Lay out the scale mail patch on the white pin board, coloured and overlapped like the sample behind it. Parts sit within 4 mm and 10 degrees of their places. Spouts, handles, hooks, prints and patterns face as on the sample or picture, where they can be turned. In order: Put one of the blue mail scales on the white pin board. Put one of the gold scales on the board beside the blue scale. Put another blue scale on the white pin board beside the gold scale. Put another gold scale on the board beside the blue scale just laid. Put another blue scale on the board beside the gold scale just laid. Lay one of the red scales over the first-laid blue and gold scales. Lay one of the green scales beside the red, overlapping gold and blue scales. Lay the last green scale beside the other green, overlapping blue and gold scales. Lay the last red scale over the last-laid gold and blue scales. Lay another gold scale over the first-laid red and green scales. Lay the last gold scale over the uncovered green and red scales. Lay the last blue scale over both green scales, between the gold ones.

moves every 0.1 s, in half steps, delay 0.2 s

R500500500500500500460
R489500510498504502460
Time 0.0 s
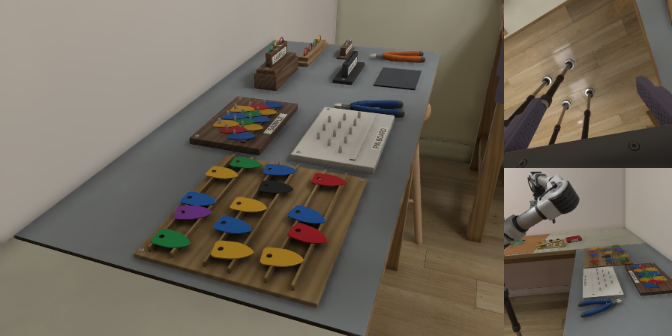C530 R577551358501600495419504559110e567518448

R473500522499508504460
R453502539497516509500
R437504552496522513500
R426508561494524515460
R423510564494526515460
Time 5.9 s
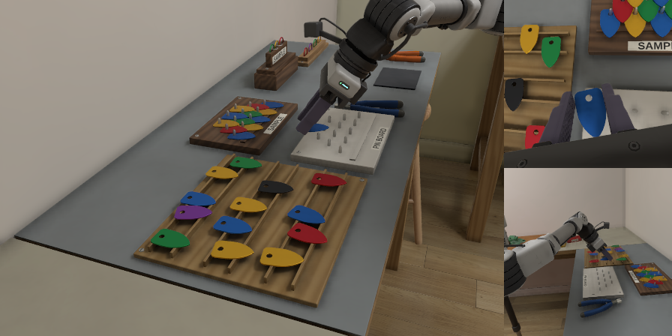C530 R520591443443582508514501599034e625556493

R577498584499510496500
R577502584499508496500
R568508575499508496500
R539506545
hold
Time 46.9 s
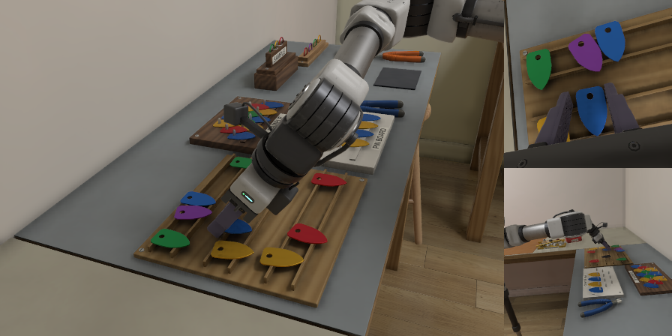C530 R486603387444579525541500591040e562543451

R500500500500500500490
hold
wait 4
R500496500
R500490500
R505478505
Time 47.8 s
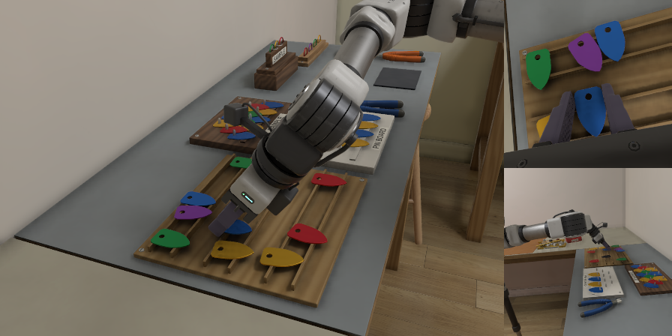C530 R486603387444579525541500591034e562543451

R515468516500500498500
R532466536
R551470555500500498500
R567476569500498498500
R574482578499498496500
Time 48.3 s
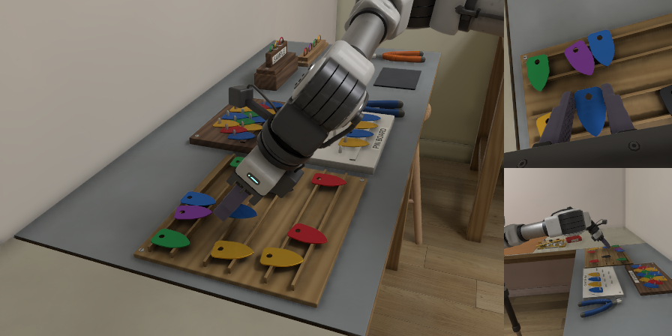C530 R489597390445580525541500591034e565540455

R577488582
R579492583499500496500
R579496583499498496500
R579498583499498494500
R579502581
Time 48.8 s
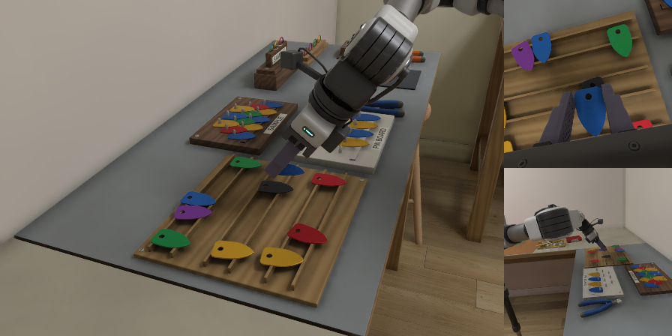C530 R508593410446581523540500592034e585536475

R579506581497500496500e620496549
R574510576497500496500e619502541
R565514567
R548520550500498498500
R529522530
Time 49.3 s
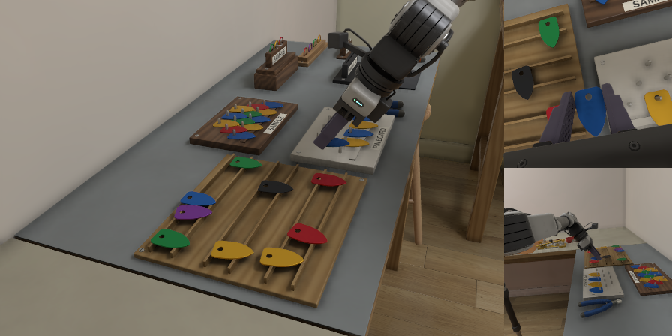C530 R528593431449583521539500592034e615536489

R515518516500500498500
hold
hold
hold
R500506502502502500500
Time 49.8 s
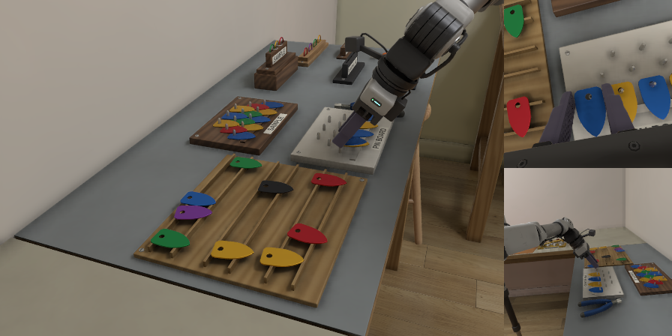C530 R535598439450584521538500592034e628539492

R503514504
R503520504500502500500
R500520502
R500514500
R500510500
